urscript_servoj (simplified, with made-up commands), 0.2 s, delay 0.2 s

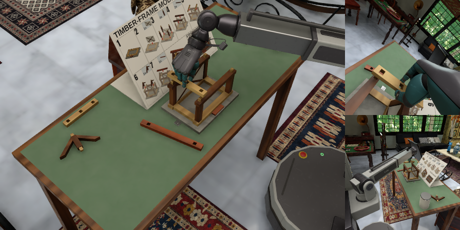R joints -19 99 224 33 -77 -57, 713 361 192, 1 2 -100, 26 97 2, 4, tips 15 29 122, 16 63 122, 7 33 70, -8 28 65, -17 31 57. Torso joints 697. Base. Camera 347 1245 1188, 27 -57 -78, -90 -43 0
servoj([-0.3295, 1.7199, 0.224, 0.5718, -1.3451, -1.0027])
rq_move(245)
set_thumb([0.015, 0.029, 0.122])
set_index([0.016, 0.063, 0.122])
set_middle([0.007, 0.033, 0.070])
set_ring([-0.008, 0.028, 0.065])
set_little([-0.017, 0.031, 0.057])
set_torso([0.697])
set_base([0.000, 0.000, 0.0000])

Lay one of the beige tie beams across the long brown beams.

servoj([-0.3423, 1.7192, 0.216, 0.5369, -1.3083, -1.0049])
rq_move(255)
set_thumb([0.016, 0.041, 0.119])
set_index([0.017, 0.053, 0.120])
set_middle([0.007, 0.032, 0.071])
set_little([-0.016, 0.031, 0.058])
